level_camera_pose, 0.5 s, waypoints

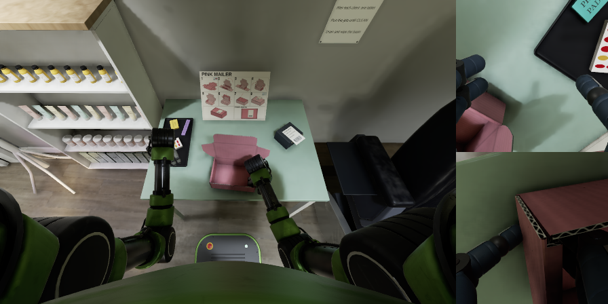R 135 905 321, -21 98 2, -97 -21 14, 3, tips 0 -15 144, 12 5 145, -12 5 145. L -266 746 421, 0 100 0, -48 0 88, 84, tips 0 51 146, 12 -50 146, -12 -49 146. Base. Head 0 60. Camera 936, 0 87 50, 100 0 0
R534726330479598502403479514003t500500500i500500500m500500500 L434687355500600500452500588084t500500500i500500500m500500500 B500500500 E500500

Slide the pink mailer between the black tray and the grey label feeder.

R533727331479598502403479514000t500527486i500477487m500476486 L433687356500600500452500588084i500501500 B612559501
